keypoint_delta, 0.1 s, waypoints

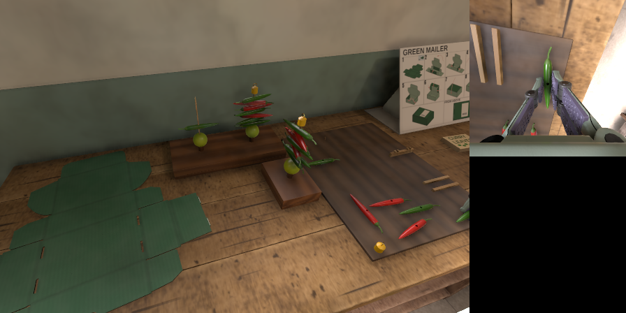R 589 468 346, 0 100 0, 43 0 -90, 12. Base. Camera 1357, 0 65 76, 100 0 0

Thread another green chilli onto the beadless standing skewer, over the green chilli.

R495437503502500495497500503 B500499500
